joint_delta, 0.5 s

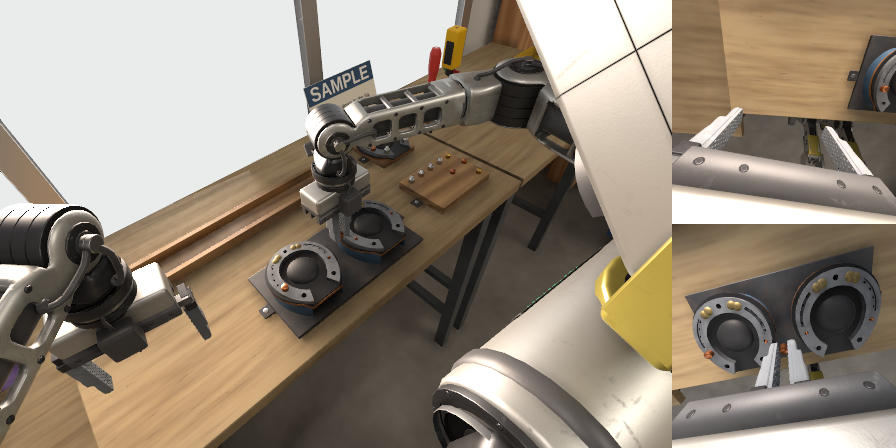R joints 92 10 -92 84 -88 89 -113, 445 15 101, 0 -1 -100, 12 -99 1, 12. L joints 99 78 -86 117 -82 101 -142, 361 343 167, 0 0 -100, -3 -100 0, 110. Torso joints 402. Base. Camera 62 246 582, 60 -35 -72, -56 -83 -6

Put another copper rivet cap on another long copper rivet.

R499447502460499499513488 L500500500500500500499500 B500500500
